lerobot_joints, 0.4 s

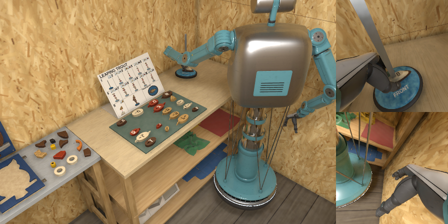R joints -31 28 -18 79 43 -19 -23, 100 -281 638, -28 3 -96, 91 34 -25, 96, tips 15 -12 123, 21 106 124, 4 106 125. L joints 37 35 7 42 67 -75 -46, 507 444 910, -11 -39 -91, -96 28 0, 19, tips 15 -23 124, 16 -71 126, 7 -44 74. Torso joints 422. Base. Camera -1413 445 1950, 79 7 -61, 5 -100 -5
{"right_j1.pos": -30.5, "right_j2.pos": 27.6, "right_j3.pos": -17.7, "right_j4.pos": 79.1, "right_j5.pos": 43.2, "right_j6.pos": -18.7, "right_j7.pos": -23.4, "right_grip.pos": 100, "right_thumb_x.pos": 15.1, "right_thumb_y.pos": -12.0, "right_thumb_z.pos": 123.1, "right_index_x.pos": 21.2, "right_index_y.pos": 105.6, "right_index_z.pos": 124.2, "right_middle_x.pos": 4.1, "right_middle_y.pos": 106.2, "right_middle_z.pos": 125.3, "left_j1.pos": 37.1, "left_j2.pos": 35.0, "left_j3.pos": 6.9, "left_j4.pos": 41.8, "left_j5.pos": 66.9, "left_j6.pos": -75.2, "left_j7.pos": -45.7, "left_grip.pos": 20, "left_thumb_x.pos": 15.3, "left_thumb_y.pos": -23.2, "left_thumb_z.pos": 124.1, "left_index_x.pos": 15.7, "left_index_y.pos": -70.5, "left_index_z.pos": 125.9, "left_middle_x.pos": 6.5, "left_middle_y.pos": -43.6, "left_middle_z.pos": 74.4, "t1.pos": 422.4, "forward.pos": 0.0, "left.pos": 0.0, "turn_left.pos": 0.0}

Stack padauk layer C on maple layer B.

{"right_j1.pos": -30.5, "right_j2.pos": 27.6, "right_j3.pos": -17.7, "right_j4.pos": 79.1, "right_j5.pos": 43.2, "right_j6.pos": -18.7, "right_j7.pos": -23.4, "right_grip.pos": 100, "right_thumb_x.pos": 15.0, "right_thumb_y.pos": -11.9, "right_thumb_z.pos": 123.1, "right_index_x.pos": 21.2, "right_index_y.pos": 105.6, "right_index_z.pos": 124.3, "right_middle_x.pos": 4.0, "right_middle_y.pos": 106.2, "right_middle_z.pos": 125.3, "left_j1.pos": 41.7, "left_j2.pos": 36.7, "left_j3.pos": 6.0, "left_j4.pos": 36.6, "left_j5.pos": 66.8, "left_j6.pos": -76.7, "left_j7.pos": -47.8, "left_grip.pos": 20, "left_thumb_x.pos": 15.0, "left_thumb_y.pos": -23.0, "left_thumb_z.pos": 124.1, "left_index_x.pos": 15.6, "left_index_y.pos": -70.4, "left_index_z.pos": 125.9, "left_middle_x.pos": 6.5, "left_middle_y.pos": -43.7, "left_middle_z.pos": 74.7, "t1.pos": 422.5, "forward.pos": -0.1, "left.pos": 0.2, "turn_left.pos": 0.0}
